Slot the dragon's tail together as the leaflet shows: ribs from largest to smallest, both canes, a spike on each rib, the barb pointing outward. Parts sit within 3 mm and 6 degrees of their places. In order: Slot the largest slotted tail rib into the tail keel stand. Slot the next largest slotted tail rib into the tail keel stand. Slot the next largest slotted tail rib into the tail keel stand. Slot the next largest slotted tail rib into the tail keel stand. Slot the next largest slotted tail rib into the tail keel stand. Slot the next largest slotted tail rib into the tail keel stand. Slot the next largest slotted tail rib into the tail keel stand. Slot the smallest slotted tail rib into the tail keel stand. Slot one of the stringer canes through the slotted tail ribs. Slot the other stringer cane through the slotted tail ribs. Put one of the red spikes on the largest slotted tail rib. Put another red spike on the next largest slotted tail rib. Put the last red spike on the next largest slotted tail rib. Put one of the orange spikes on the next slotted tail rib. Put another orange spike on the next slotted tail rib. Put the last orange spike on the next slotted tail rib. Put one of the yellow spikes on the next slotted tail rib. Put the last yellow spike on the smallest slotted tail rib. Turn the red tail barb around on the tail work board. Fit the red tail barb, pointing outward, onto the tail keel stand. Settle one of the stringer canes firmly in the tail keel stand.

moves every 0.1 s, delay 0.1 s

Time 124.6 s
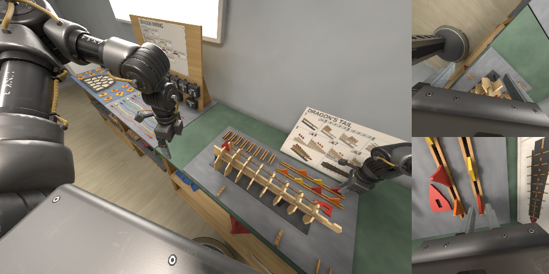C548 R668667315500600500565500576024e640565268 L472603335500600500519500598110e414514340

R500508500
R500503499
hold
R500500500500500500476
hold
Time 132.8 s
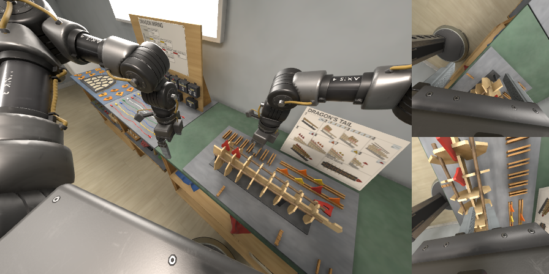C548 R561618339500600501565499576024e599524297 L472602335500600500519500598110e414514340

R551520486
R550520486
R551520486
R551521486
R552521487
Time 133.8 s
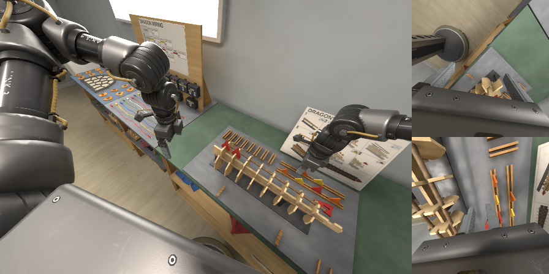C548 R611638326500600500565500576024e633537278 L472602335500600500519500598110e414514340

R551520487e521522478
R551520487
R547522488
R539524489e509522487
R528523492e507522492
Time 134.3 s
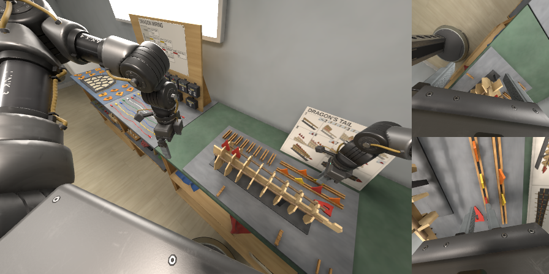C548 R636649319500600500565500576024e642546268 L472602335500600500519500598110e414513340

R514520496
R503513499
hold
hold
R499500500499500500500
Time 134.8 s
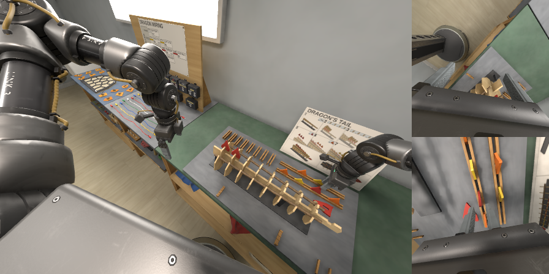C548 R643658317500600500565500576024e644554266 L472603335500600500519500598110e414514340

R500500500
hold
R501501500
R500506500
R500514500
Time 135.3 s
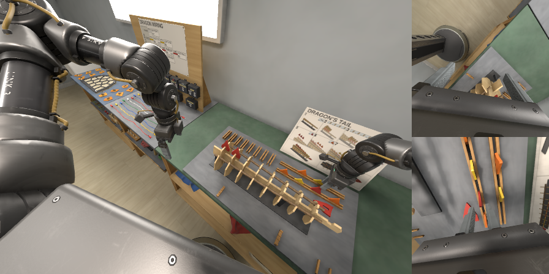C548 R643658317500600499565501576024e643554266 L472603335500600500519500598110e414514340

R500523499
R501527500
R500524500
R500518500
R500509500
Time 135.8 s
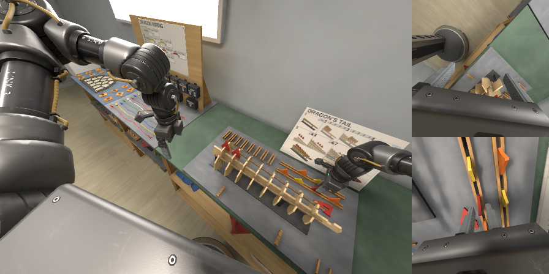C548 R643668317500600499565501576024e641561269 L472603335500600500519500598110e414514340

hold
hold
R500500500501500500476
hold
hold
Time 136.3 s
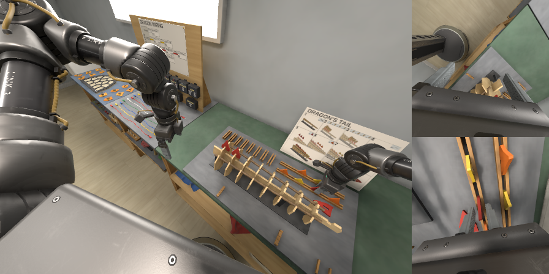C548 R643671317500600500565500576024e641563269 L472603335500600500519500598110e415514340

hold
hold
hold
R500498500
R500493500
R500486500
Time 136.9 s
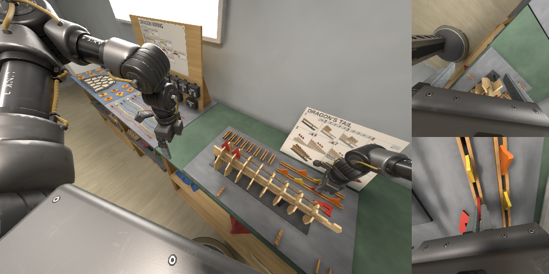C548 R643671317500600500565500576005e641563268 L472603335500600500519500598110e414514340

R500473500
R500461499
R498450500
R494447501
R482449504
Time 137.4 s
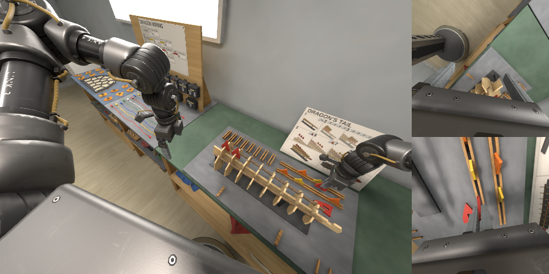C548 R643656317500600501565500576005e644553265 L472603335500600500519500598110e414514340

R470455505
R460462508
R454468509
R450475510e483482519
R447478510e480484522
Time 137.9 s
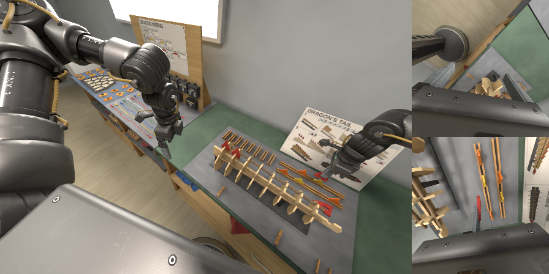C548 R629635320500600501565500576005e643540266 L472603335500600500519500598110e414514341

R446481510
R446481510
R447482510
R447482510e470483525
R446482510e466478525
